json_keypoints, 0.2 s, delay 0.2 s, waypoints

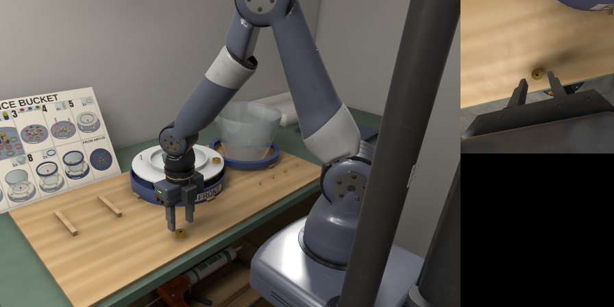R 381 177 57, 0 0 -100, 2 -100 0, 44. Base. Camera -206 607 583, 64 -64 -42, -69 -72 4
{"arm": {"points": [381.0, 177.0, 177.5, 380.1, 208.9, 57.5, 381.4, 145.3, 57.5]}, "base": [0.0, 0.0, 0.000]}

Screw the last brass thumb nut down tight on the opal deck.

{"arm": {"points": [380.9, 177.0, 154.1, 380.0, 209.0, 34.1, 381.2, 145.4, 34.0]}, "base": [-0.7, 0.0, 0.000]}
